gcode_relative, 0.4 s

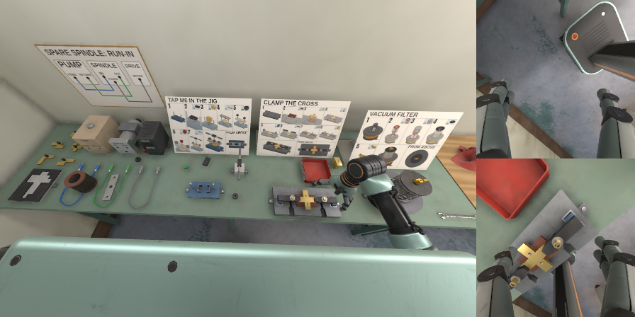R 361 -369 963, -1 0 -100, -67 -74 0, 121, tips 0 -70 147, 12 68 147, -12 69 147. L 108 330 832, 0 0 -100, -64 -77 0, 126, tips 0 75 145, 12 -74 147, -12 -74 147. Base. Camera 120 2 1609, 54 2 -84, 3 -100 0

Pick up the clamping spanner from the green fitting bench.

T1 G91 G1 X11.2 Y-2.9 Z21.7 A0.1 B0.0 C20.1 S90.7
T1 M100 (thumb) 0.0 8.4 0.0
T1 M100 (index) 0.0 -13.6 0.3
T1 M100 (middle) 0.0 -13.8 0.3
